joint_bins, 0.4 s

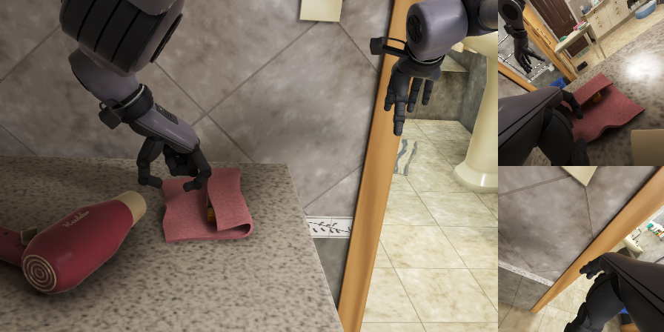R joints 38 -20 33 148 39 -153, 620 57 106, 0 0 -100, 100 0 0, 96, tips 15 -12 123, 26 105 124, 5 106 125, -16 106 122, -40 102 103. L joints 5 29 67 69 -73 -93, 378 407 30, 0 0 -100, -33 94 0, 17, tips 11 -25 108, 23 -70 110, 5 -43 74, -11 -40 66, -27 -38 59. Torso joints 705. Camera -462 206 506, 89 9 -44, 14 -99 8

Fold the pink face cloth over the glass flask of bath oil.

128 128 128 128 128 128 255 128 128 128 128 128 128 128 128 128 128 128 128 128 128 128 128 129 127 129 128 127 45 129 127 128 128 130 128 128 128 128 128 128 128 128 128 128 128
